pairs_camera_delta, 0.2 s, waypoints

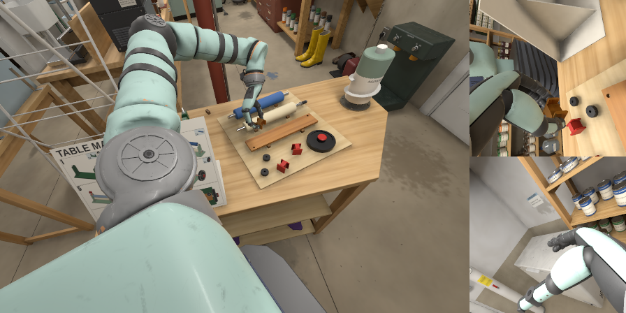R 541 72 -193, 89 -32 33, 44 80 -42, 81, tips 13 -10 103, 18 89 104, 3 90 105. L 78 -114 605, 48 70 53, 56 -71 43, 25, tips 13 -19 104, 17 -56 106, 4 -57 105. Base. Head 54 49. Camera 587, -11 -59 -80

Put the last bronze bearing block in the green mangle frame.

R: position x=+0 y=+1 z=+0 | L: position x=-34 y=-30 z=-17 rotation rx=+0.2 ry=+4.2 rz=+5.7 grip=-14 thumb thumb_x=+1 thumb_y=-15 thumb_z=-4 index index_x=+0 index_y=+11 index_z=-3 middle middle_x=+0 middle_y=+5 middle_z=-2 | base forward=+0 left=+0 turn_left=+0.0 | head pan=-0.1 tilt=+0.0
